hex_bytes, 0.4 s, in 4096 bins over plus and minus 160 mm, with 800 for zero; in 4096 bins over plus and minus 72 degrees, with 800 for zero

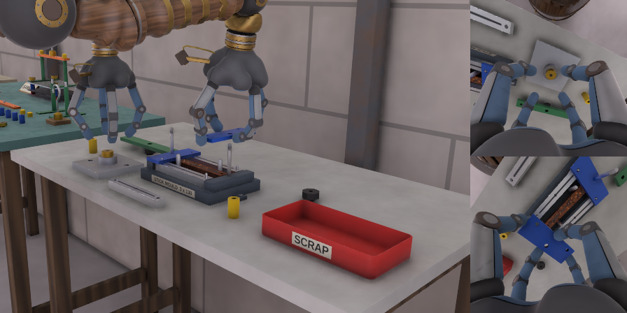R -11 255 1103, -12 98 14, 72 -1 69, 118, tips 0 -68 179, 28 0 171, 0 70 179, -30 0 171. L -294 297 1269, 1 100 0, -94 1 -35, 73, tips 0 46 179, 46 0 179, 0 -46 179, -46 0 179. Camera 392, 1 27 96, 100 -2 0

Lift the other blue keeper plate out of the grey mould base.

6179BE6D880B7F17F578D80080080080080080080080080080080080094C62460C82084F7395B98009227FB9168007FA8006E37FB6EC8007FB
